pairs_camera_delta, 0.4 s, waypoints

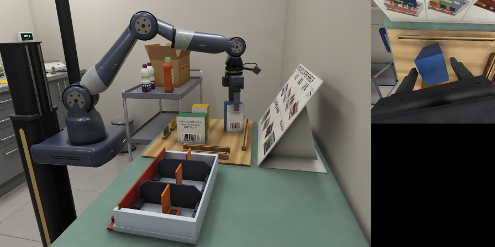R 192 -75 1065, 4 95 32, 6 31 -95, 79. Base. Camera 1254, -3 -95 -32

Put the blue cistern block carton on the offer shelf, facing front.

position x=+0 y=+6 z=+2 grip=-29
